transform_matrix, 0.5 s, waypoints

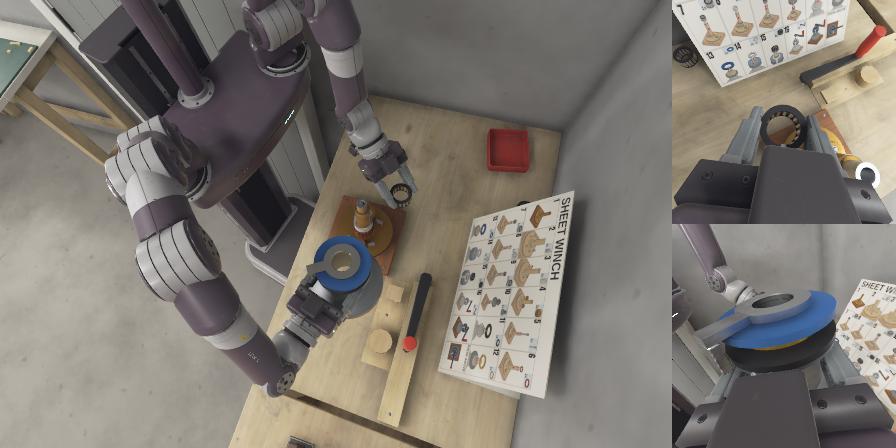R 465 -175 319, 2 100 -8, 100 -2 1, 74. L 459 65 209, 67 -21 -72, -35 -94 -5, 51. Base. Camera 619 -305 1033, -28 26 -92, 84 54 -11
right matrix: -0.010 1.000 0.024 0.465 0.081 -0.023 0.996 -0.175 0.997 0.012 -0.081 0.319; gripper: 0.074
left matrix: 0.660 -0.349 0.666 0.459 -0.282 -0.936 -0.212 0.065 0.697 -0.048 -0.716 0.209; gripper: 0.051
base: 0.000 0.000 0.000

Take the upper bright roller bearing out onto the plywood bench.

right matrix: -0.010 1.000 0.023 0.464 0.076 -0.022 0.997 -0.175 0.997 0.012 -0.076 0.322; gripper: 0.065
left matrix: 0.707 -0.087 0.702 0.526 -0.065 -0.996 -0.058 0.147 0.704 -0.004 -0.710 0.079; gripper: 0.041
